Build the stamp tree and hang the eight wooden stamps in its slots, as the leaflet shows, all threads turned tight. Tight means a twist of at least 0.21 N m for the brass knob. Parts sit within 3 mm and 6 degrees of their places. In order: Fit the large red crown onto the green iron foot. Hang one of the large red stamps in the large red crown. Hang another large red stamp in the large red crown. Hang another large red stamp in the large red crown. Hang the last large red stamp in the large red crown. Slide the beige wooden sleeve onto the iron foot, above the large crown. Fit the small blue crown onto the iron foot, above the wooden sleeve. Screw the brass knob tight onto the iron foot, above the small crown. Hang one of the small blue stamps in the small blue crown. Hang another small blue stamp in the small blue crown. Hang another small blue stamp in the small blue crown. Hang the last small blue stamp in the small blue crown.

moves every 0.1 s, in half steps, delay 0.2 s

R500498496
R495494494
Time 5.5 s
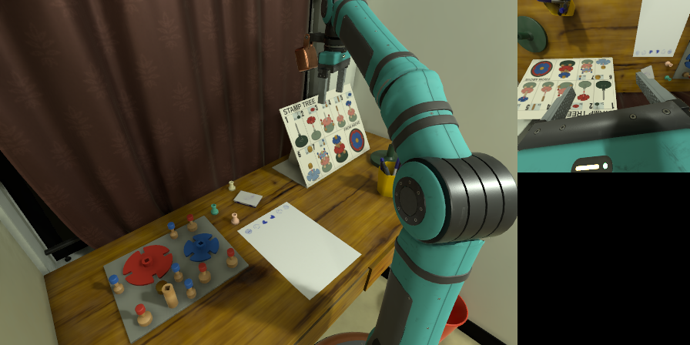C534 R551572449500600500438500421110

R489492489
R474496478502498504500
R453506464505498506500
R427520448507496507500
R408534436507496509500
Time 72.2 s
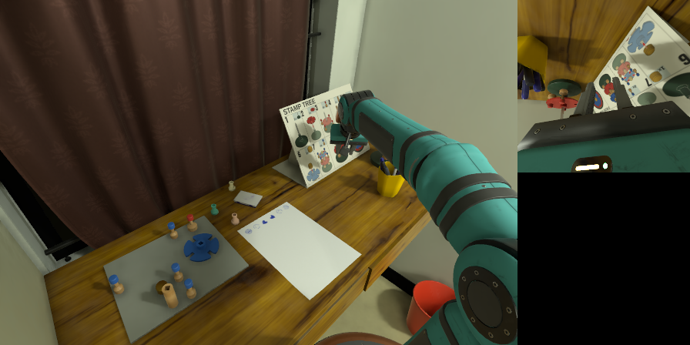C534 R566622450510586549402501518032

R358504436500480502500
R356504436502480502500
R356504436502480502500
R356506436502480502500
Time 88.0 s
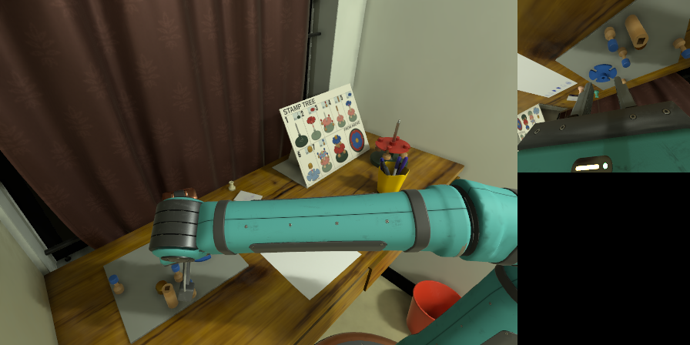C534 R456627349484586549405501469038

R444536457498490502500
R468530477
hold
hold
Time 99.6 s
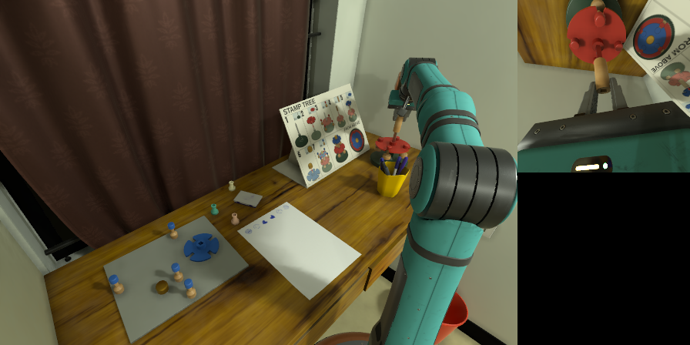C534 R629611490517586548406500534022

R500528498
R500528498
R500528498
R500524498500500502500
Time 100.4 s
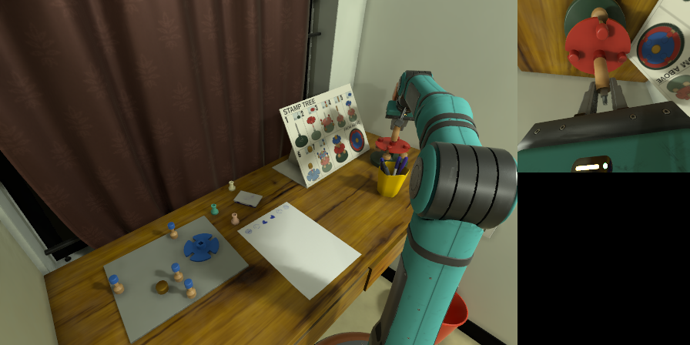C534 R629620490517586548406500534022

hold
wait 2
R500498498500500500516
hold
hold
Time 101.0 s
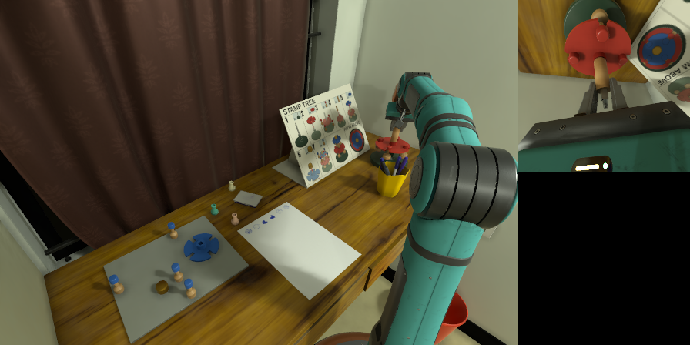C534 R629621490517586548406500534022

hold
R501490494
R499478490
R494466482
R487456471
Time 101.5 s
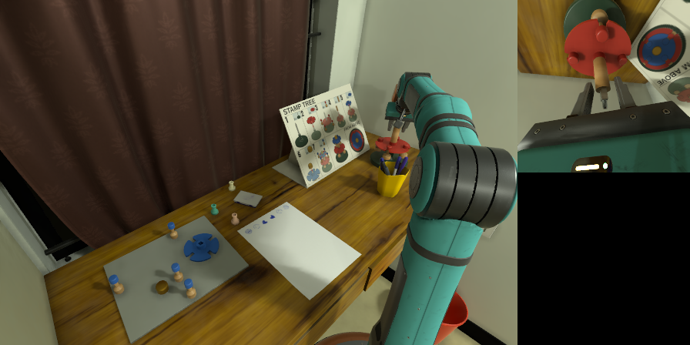C534 R629621490517586548406500534038

R472454452500498500500
R452460428502496500500
R432470408502494500500
R417482395502492500500
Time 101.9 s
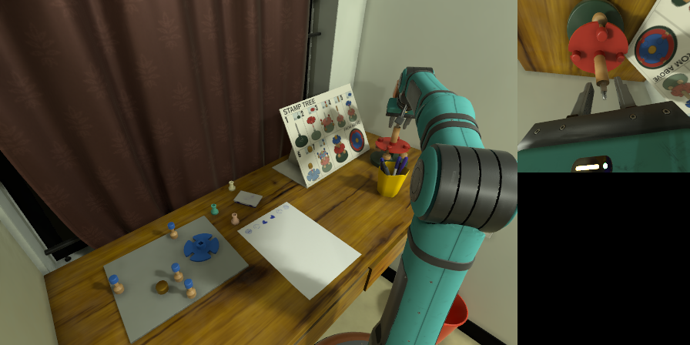C534 R627615487517586548406500534038

R406494392500490500500
R398502392500488500500
R392506395500488500500
R389510399500486500500
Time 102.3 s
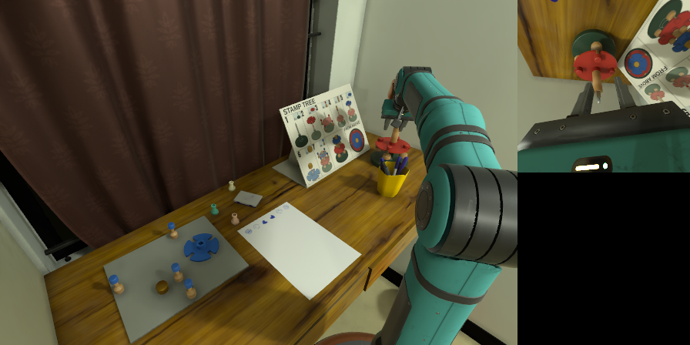C534 R614612470515586550405500530038

R383512404500486502500
R382514410500486502500
R378514414500486502500
R376514418500486500500
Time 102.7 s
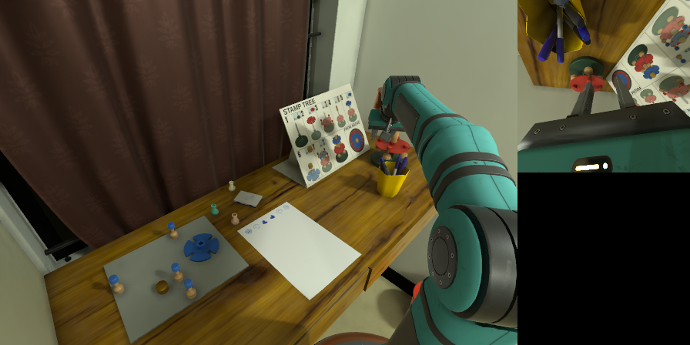C534 R598614457513585551403500524038

R373514421500486500500
R373516423500484500500
R371516423500484502500
R371518425500484502500
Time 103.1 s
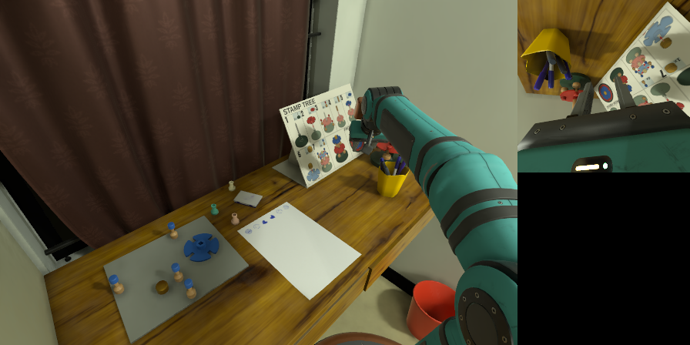C534 R578616444509585552401500517038

R371518425500486502500
R371518427500486502500
R369518427500486502500
R369518429500486502500
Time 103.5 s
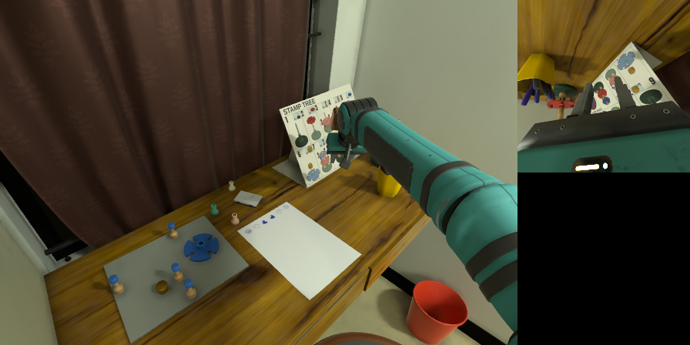C534 R555620431504585553400500508038

R369518429500484502500
R369520431500484502500
R368520431498486502500
R368520431498486502500
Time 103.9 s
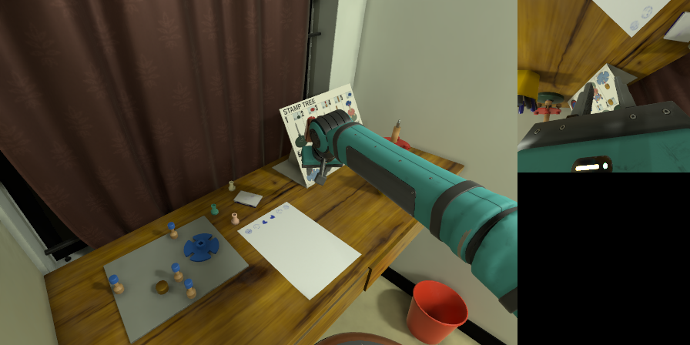C534 R537622421501585553400500501038

R368520431498486502500
R368520431500486502500
R368520431500486502500
R366522431500486502500
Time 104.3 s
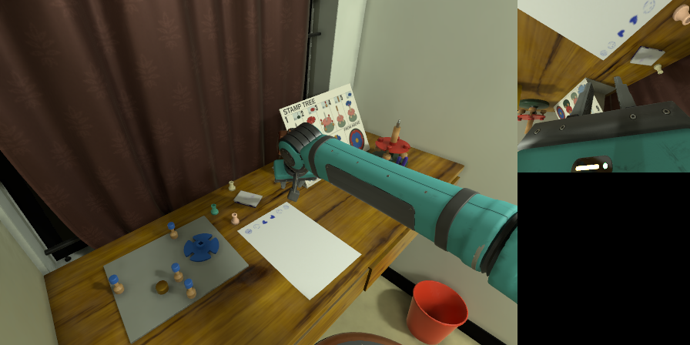C534 R517626411497585553400500494038

R366522431498486500500
R366524431498486500500
R368524431498486500500
R368524431500486502500
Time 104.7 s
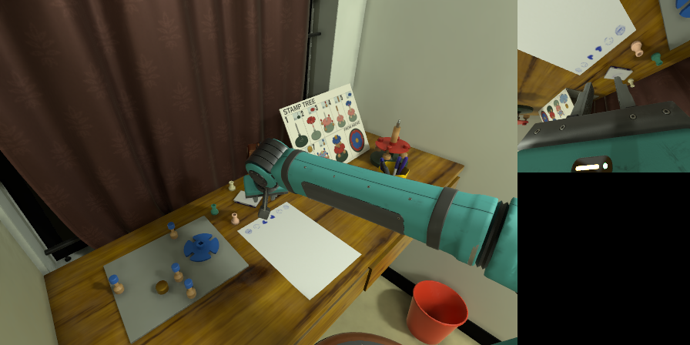C534 R496629401493585553401500487038

R368526431500486502500
R366530433498488502500
R374536439498488502500
R385542448498490502500
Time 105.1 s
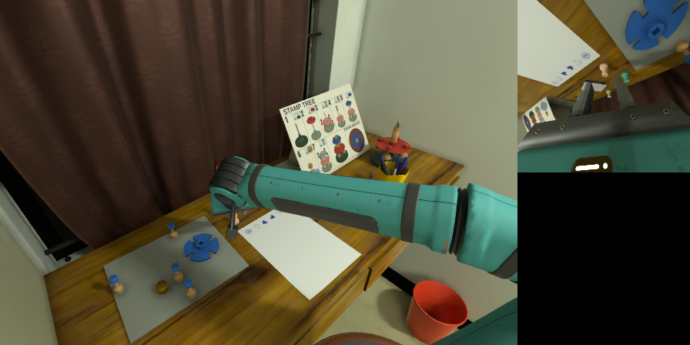C534 R473634389489585552402501479038

R410544460500492502500
R440542475500494500500
R467532487
R486518495
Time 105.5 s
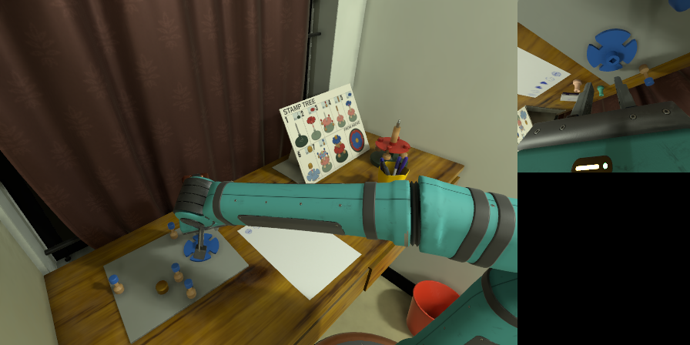C534 R457640382486585551403500474038

hold
hold
hold
hold
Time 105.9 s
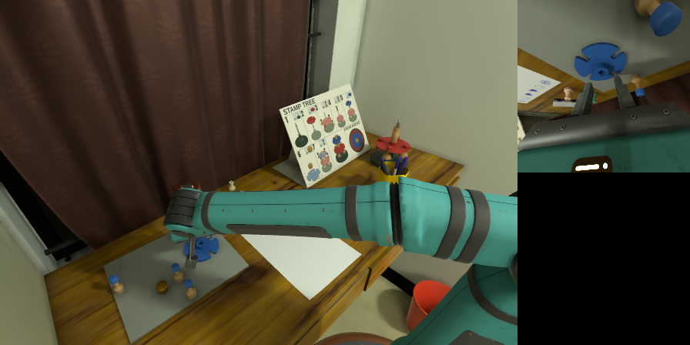C534 R453644380486585551404501473038

hold
hold
R502498502
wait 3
R502508500
R502520502
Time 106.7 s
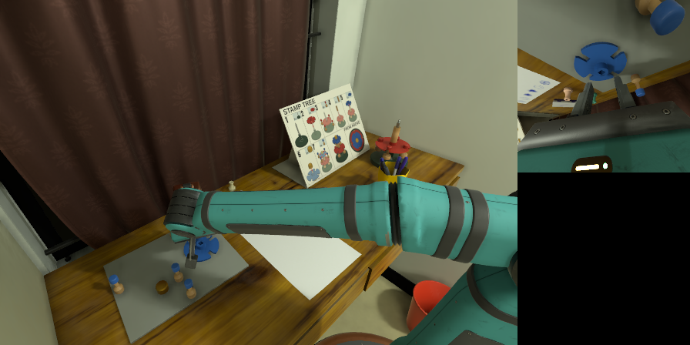C534 R453644381486585551404500473038

R500532504
R501536506
R501532506
R500526504
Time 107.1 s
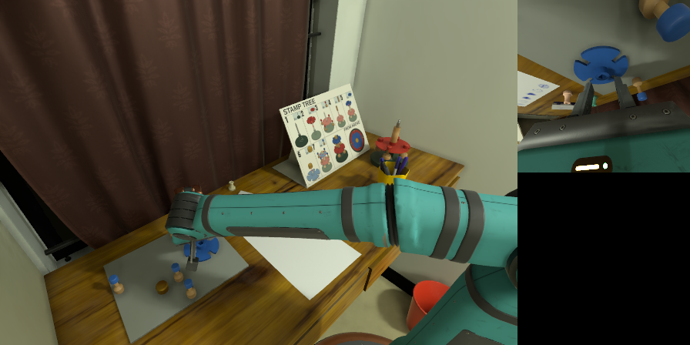C534 R453648381486585551404500473038

hold
hold
hold
R502498500500500502462
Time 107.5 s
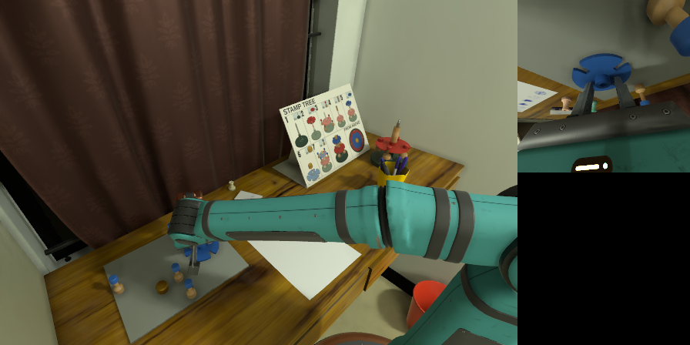C534 R452652382486585551404500473038

hold
R502498500
hold
hold
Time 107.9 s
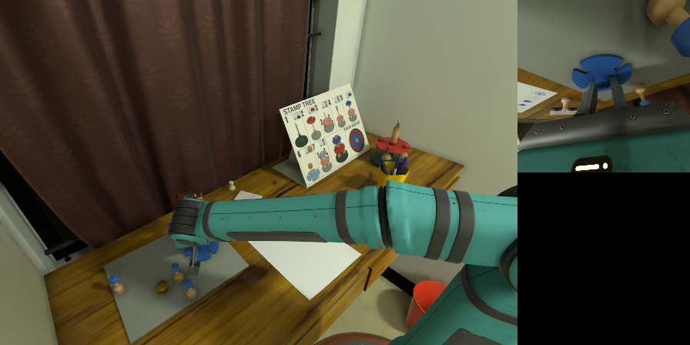C534 R452652382485585551404500473025

hold
R502486500
R506472501
R519452510
R536440521
R566434538
R591436554
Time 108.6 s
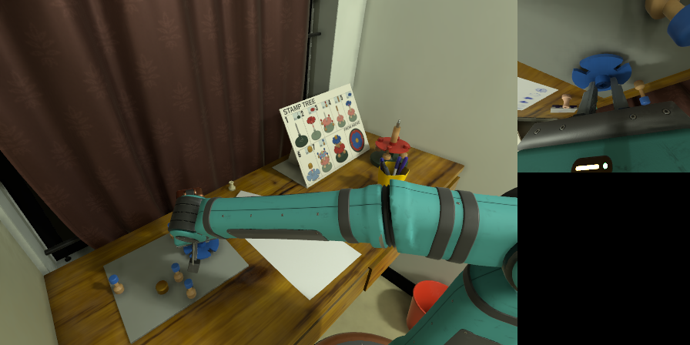C534 R453649382485585551404500473025

R610440567
R621448572
R625454575
R627458577
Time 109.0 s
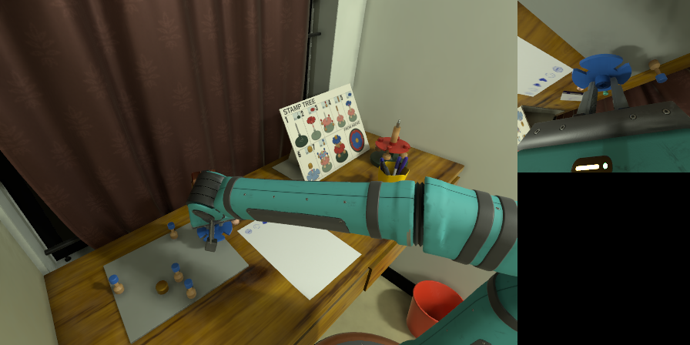C534 R465639390485585551404499472025

R629458577
R629460577
R629462577
R629462579
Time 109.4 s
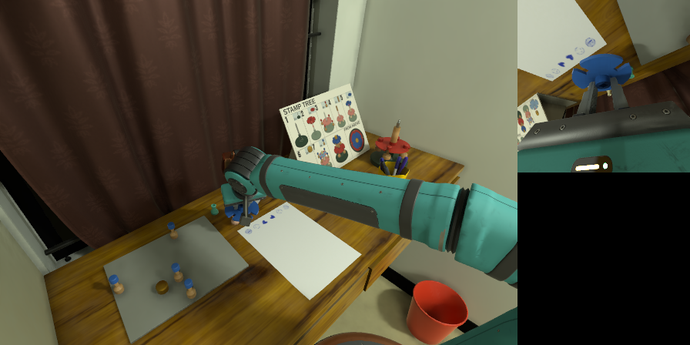C534 R484633402485585550404499472025

R631462579
R631464579
R631464579
R631464579502502498500
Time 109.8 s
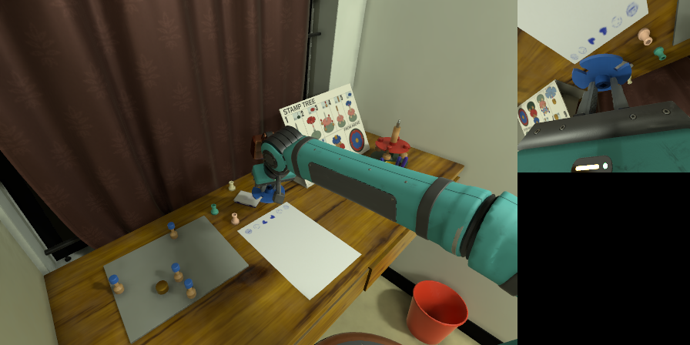C534 R504627414484585551404499472025

R629464579
R631466579
R631466579
R631466579
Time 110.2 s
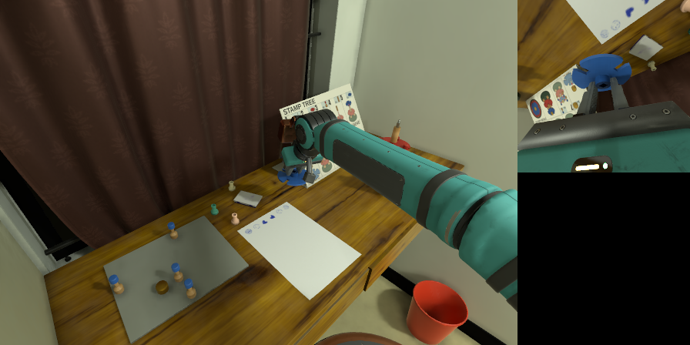C534 R527621428485585551404499472025

R632468581
R632468581
R632468581
R631468579
